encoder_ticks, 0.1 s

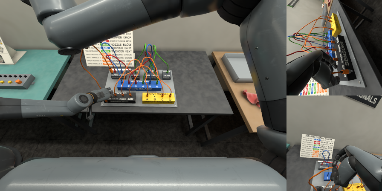R joints 118 21 -88 97 74 -80 136, 530 209 450, 16 31 -94, 90 -43 1, 0, tips 17 37 108, 24 51 109, 6 45 63, -14 42 56. L joints 55 80 -106 109 -43 -22 78, 509 245 100, 53 28 -80, -46 89 0, 25, tips 16 -26 123, 25 -67 124, 6 -67 124, -14 -67 121. Torso joints 773. Base. Head 0 57. Camera 120 0 714, 54 0 -84, 0 -100 0
3386,2292,1041,3149,2892,1136,3592,0,17,37,108,24,51,109,6,45,63,-14,42,56,2672,2957,838,3285,1558,1794,2941,25,16,-26,123,25,-67,124,6,-67,124,-14,-67,121,773,0,0,2048,2048,2700

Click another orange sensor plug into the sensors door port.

3387,2292,1041,3149,2892,1136,3592,0,18,43,105,23,45,105,6,45,63,-13,42,56,2672,2957,838,3285,1557,1794,2941,25,16,-26,123,26,-68,124,6,-67,124,-15,-68,121,773,0,0,2048,2048,2699
